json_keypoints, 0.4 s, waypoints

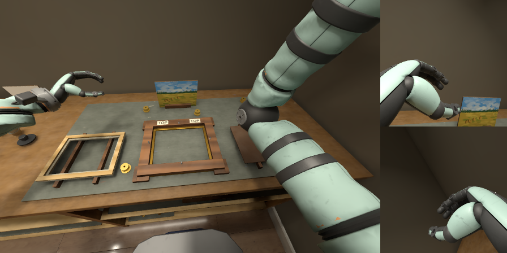R 531 -285 520, 97 15 -19, 17 -98 9, 26, tips 13 20 105, 18 59 105, 3 59 105. L 574 243 242, 33 -87 -37, -90 -17 -40, 39, tips 13 -14 104, 18 -66 105, 4 -65 105. Base. Camera 182 -7 464, 66 -8 -75, -9 -100 2
{"right": {"points": [414.2, -302.7, 542.9, 526.8, -262.1, 518.1, 534.5, -307.7, 522.1], "thumb": [12.8, 20.1, 104.6], "index": [17.7, 58.8, 105.3], "middle": [3.5, 59.4, 105.4]}, "left": {"points": [534.7, 347.6, 285.9, 547.5, 238.3, 229.6, 600.8, 248.3, 253.4], "thumb": [12.8, -13.7, 104.2], "index": [17.7, -65.8, 105.2], "middle": [3.5, -65.3, 104.7]}, "base": [0.0, 0.0, 0.000]}

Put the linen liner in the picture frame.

{"right": {"points": [414.1, -303.3, 542.7, 526.6, -262.3, 518.2, 534.5, -308.4, 522.1], "thumb": [12.9, 19.7, 104.6], "index": [17.7, 58.9, 105.3], "middle": [3.5, 59.6, 105.5]}, "left": {"points": [508.3, 356.9, 231.7, 527.7, 317.2, 116.2, 582.1, 322.3, 138.7], "thumb": [12.9, -13.3, 104.3], "index": [17.7, -66.1, 105.2], "middle": [3.5, -65.7, 104.8]}, "base": [0.0, -0.2, 0.000]}
